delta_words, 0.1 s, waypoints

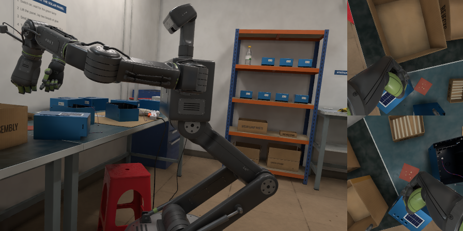R -563 61 1127, -1 57 -82, -31 78 55, 0, tips 21 44 80, 17 47 124, 6 43 75, -10 40 66, -22 39 60. L -536 55 942, -31 58 76, 11 -77 63, 0, tips 21 -44 80, 18 -48 125, 6 -44 74, -10 -40 66, -23 -39 60. Base. Camera 965, 1 12 99, 100 -7 0

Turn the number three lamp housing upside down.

R right 59 down 9 away 2 tipnear 1 tipleft 5t500501500i500501501m500500500r500500501l500500500 L right 61 down 8 near 1 tipnear 1 ccw 1 tipleft 5t501500500i500500500m500500500r500500501l500500500 B500500501
